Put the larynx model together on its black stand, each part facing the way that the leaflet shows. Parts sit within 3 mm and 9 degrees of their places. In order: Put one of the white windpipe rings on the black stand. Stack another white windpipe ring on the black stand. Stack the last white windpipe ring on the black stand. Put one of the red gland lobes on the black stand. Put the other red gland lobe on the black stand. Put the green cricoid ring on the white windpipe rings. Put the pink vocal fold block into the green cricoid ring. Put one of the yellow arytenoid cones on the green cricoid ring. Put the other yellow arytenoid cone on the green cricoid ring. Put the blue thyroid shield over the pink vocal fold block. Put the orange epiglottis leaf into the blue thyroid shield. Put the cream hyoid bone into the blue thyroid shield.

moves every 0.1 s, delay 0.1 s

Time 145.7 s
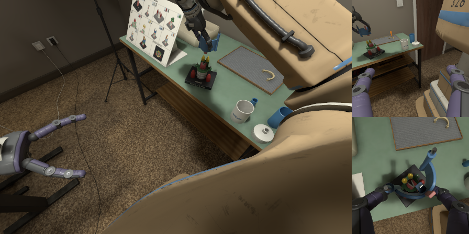C557 R532588404544587523547499412062t500461646i500540646e519515328 L444581284592528529529504404126t500575646i500426647e382575211

hold
hold
hold
hold
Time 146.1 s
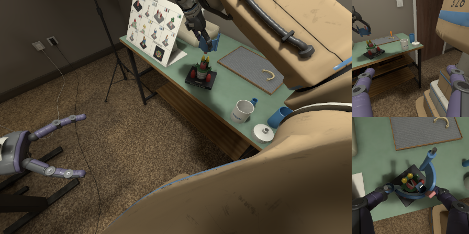C557 R532588404544587523547499412062t500461646i500540646e519515328 L444581284592527529529504404126t500575646i500426647e382575211

R501512499501502500500
R500526500501503500500
R500534500
R501534499
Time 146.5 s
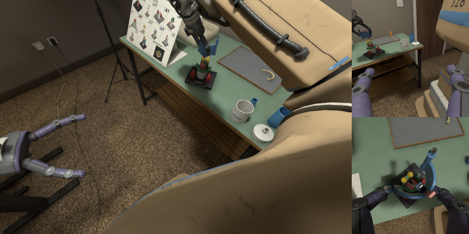C557 R532595404545587522544500410062t500461646i500540646e519519330 L444581284592527529529504404126t500575646i500426647e382575211

R501532498
R501527498
R501516498
hold
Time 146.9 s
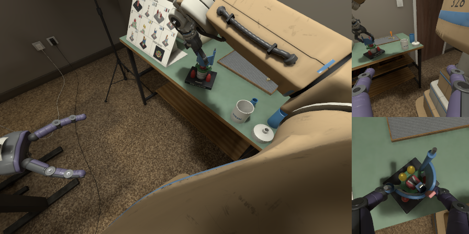C557 R532608404545587522544500410062t500461646i500540646e519528331 L444581284592528529529504404126t500575646i500426647e382575211

hold
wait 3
R501498499
hold
hold
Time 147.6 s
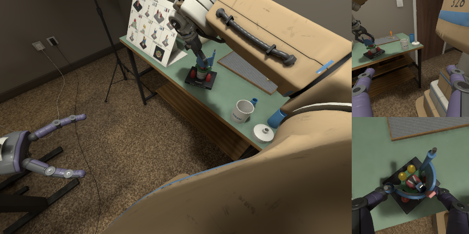C557 R532608404545587522544500410062t500461646i500540646e519529331 L444581284592527529529504404126t500575646i500426647e382575211

hold
R501500498
R501502498
R501503498
R501504498
R501504498
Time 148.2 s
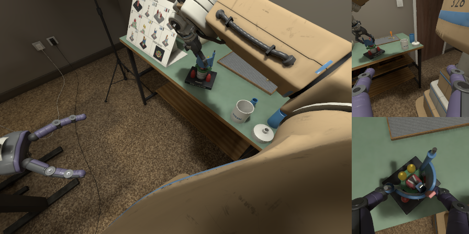C557 R532610404545587522544500410062t500461646i500540646e519529332 L444581284592527529529504404126t500575646i500426647e382575211

R501505498
R501505499
R501504499
hold
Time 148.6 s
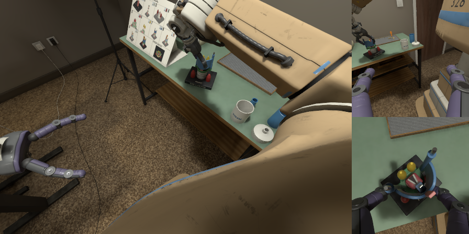C557 R531612404545587522544500410062t500461646i500540646e519531332 L444581284592527529529504404126t500575646i500426647e382575211

hold
Rt500510499i500486498
R501499498t500502500i500497500
R501498498t500498500i500501500
R502496498t500496500i500503500
R502486498t500493500i500506500
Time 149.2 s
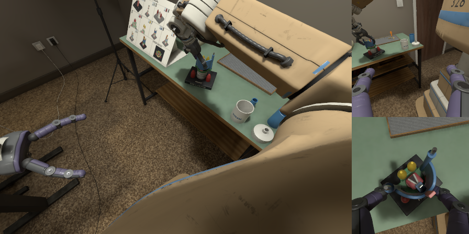C557 R531612404545587522544500410066t500459646i500541646e519532332 L444581284592527529529504404126t500575646i500426647e382575211

R501475498t500493500i500506500
R501468498t500496500i500504500
R501466498t500499500i500501500
R502468499t500501500
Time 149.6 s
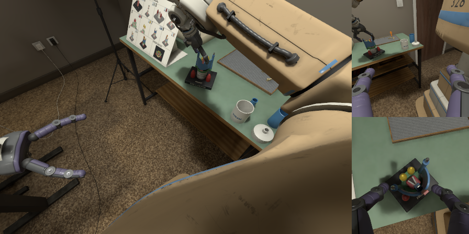C557 R532603404544587522544500410078t500453646i500547646e519526331 L444581284592527529529504404126t500575646i500426647e382575211

R501474499
R502486499
hold
hold
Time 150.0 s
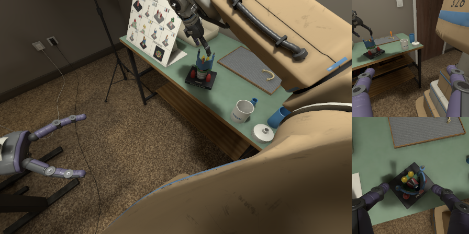C557 R532594404545587522544500410077t500453646i500547646e519520330 L444581284592527529529504404126t500575646i500426647e382575211

R501499498
R502498498t500505500i500494500
R510492499t500511500i500488500
R521488499500499500500t500511500i500488500
R536495499500498500500t500512500i500488500
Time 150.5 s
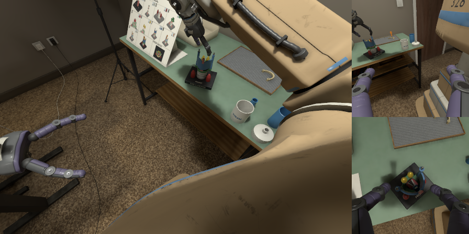C557 R533594404545587522544500410068t500458646i500542647e519519329 L444581284592527529529504404126t500575646i500426647e382575211

R548507500501497499500t500502500i500496500
R554514501501496499500t500507499i500489498
R555515501501496499500t500502500i500497500
R554515501501497499500t500508499i500490498
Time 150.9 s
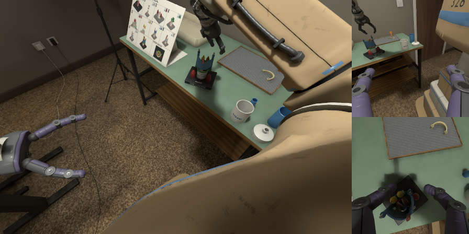C557 R550595405544586524548500412048t500467646i500532646e520518330 L444581284592527529529504404126t500575646i500426647e382575211

R553515500500497499500t500501500i500498500
R553515500500497499500i500502501
R553515500501496499500
R554515498501496500500
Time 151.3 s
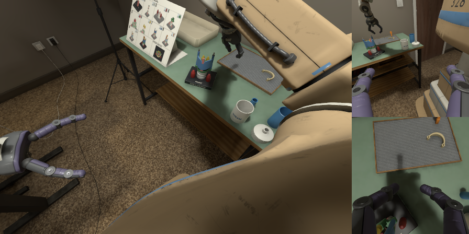C557 R572602406544586526552500414038t500471645i500526646e525522334 L443581284592527529529504404126t500575646i500426647e382575211

R553515496500497501500
R552515493498497502500
R552515492498496503500
R551515490498496504500
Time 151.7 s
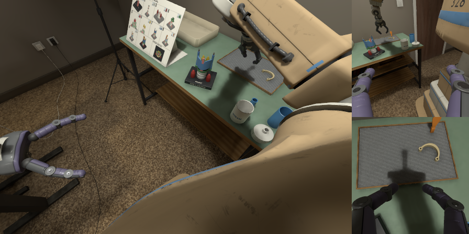C557 R594609405542587528556500417042t500471645i500529647e537527340 L443581284592528529529504404126t500575646i500426647e381575211

R552515488497496505500
R551515488497496505500
R550515488497496505500
R551516487497496505500
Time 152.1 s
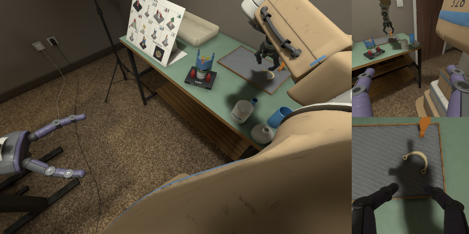C557 R614616401535590526561500421042t500471645i500529647e555531345 L443581284592528529529504404126t500575646i500426647e381575211

R549515488497496505500
R543513489497497504500
R533508491498498503500
R518503494
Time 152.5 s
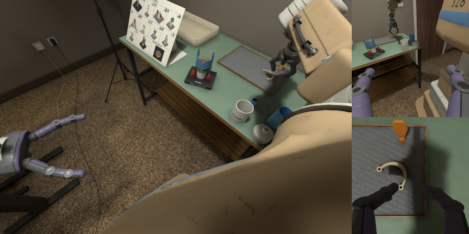C557 R634623397527594523565500424042t500471645i500529647e579537342 L443581284592528529529504404126t500575646i500426647e381575211

hold
R499498499
hold
hold
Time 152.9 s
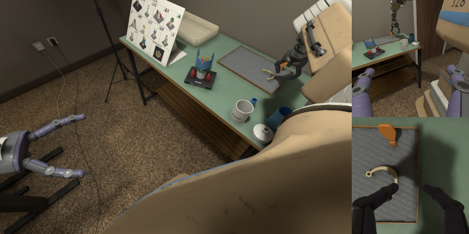C557 R638624396526594522565500424042t500471645i500529647e586539340 L443581284592528529529504404126t500575646i500426647e381575211

hold
hold
R498497498
R497497498
